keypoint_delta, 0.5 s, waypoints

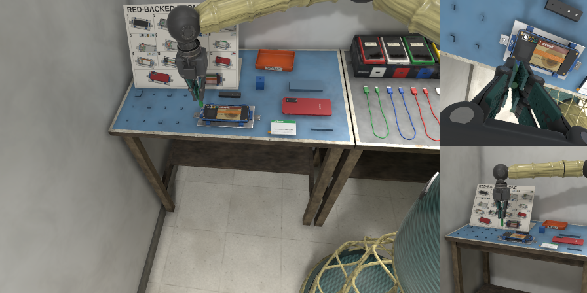R -126 620 670, 0 100 0, 99 0 -10, 6. Base. Camera 1585, -8 81 59, 100 9 0

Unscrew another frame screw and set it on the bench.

R500495500510501508491501491 B500500500
